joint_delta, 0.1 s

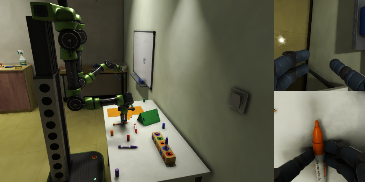R joints -4 -7 100 40 -97 96, 391 -130 778, -10 -1 -99, 7 -100 0, 12, tips 0 -15 145, 12 15 147, -12 14 147. L joints 36 -10 126 23 -52 137, 478 471 980, 41 35 -84, 90 -2 43, 29, tips 0 24 145, 12 -22 146, -12 -22 146. Torso joints 654. Base. Camera 209 -1281 1458, 23 91 -34, 97 -24 3

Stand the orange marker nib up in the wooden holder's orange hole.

R501499503501499500488t500519491i500485494m500483493 L500500500500500500501t500500501i500500500m500500500 B500500500
